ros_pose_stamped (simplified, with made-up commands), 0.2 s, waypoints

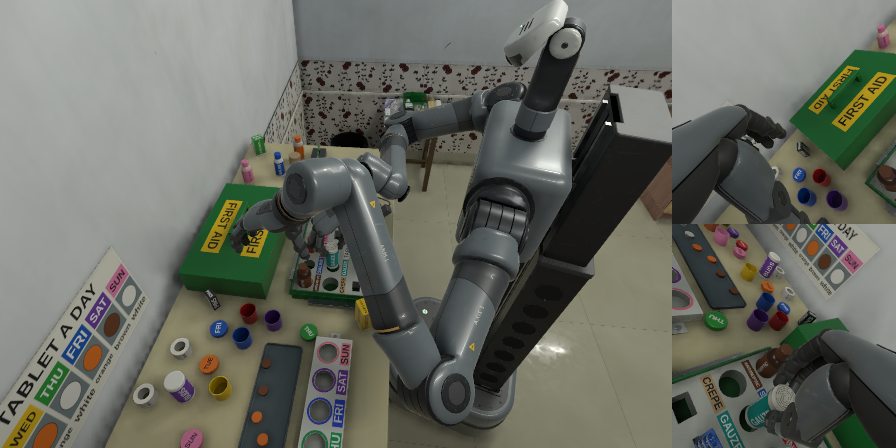R 404 208 114, 0 0 -100, 70 71 0, 24, tips 17 25 123, 25 66 124, 6 66 124, -13 42 57. L 440 378 298, 0 0 -100, -100 0 0, 96, tips 17 13 122, 29 -106 123, 6 -107 125, -18 -107 121. Base. Camera 147 749 833, 28 -63 -73, -92 -39 -2
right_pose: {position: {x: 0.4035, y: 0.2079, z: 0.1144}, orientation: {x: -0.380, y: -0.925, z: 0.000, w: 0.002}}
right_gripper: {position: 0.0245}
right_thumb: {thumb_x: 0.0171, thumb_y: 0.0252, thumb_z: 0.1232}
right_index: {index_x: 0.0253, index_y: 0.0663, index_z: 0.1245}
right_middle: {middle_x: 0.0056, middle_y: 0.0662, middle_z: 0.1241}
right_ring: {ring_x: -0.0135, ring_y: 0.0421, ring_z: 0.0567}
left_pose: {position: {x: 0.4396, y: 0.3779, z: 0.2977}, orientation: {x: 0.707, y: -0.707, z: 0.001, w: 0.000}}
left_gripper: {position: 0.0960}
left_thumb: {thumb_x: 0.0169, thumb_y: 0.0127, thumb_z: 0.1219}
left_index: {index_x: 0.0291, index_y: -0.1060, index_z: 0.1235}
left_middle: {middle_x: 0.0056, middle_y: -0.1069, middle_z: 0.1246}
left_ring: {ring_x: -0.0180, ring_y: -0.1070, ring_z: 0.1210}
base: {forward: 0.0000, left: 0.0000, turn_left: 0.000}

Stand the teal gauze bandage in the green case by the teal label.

right_pose: {position: {x: 0.4035, y: 0.2067, z: 0.1092}, orientation: {x: -0.380, y: -0.925, z: -0.002, w: 0.012}}
right_gripper: {position: 0.0096}
right_thumb: {thumb_x: 0.0179, thumb_y: 0.0336, thumb_z: 0.1214}
right_index: {index_x: 0.0254, index_y: 0.0616, index_z: 0.1234}
right_middle: {middle_x: 0.0056, middle_y: 0.0615, middle_z: 0.1224}
right_ring: {ring_x: -0.0134, ring_y: 0.0422, ring_z: 0.0567}
left_pose: {position: {x: 0.4397, y: 0.3777, z: 0.2977}, orientation: {x: 0.707, y: -0.707, z: 0.001, w: 0.000}}
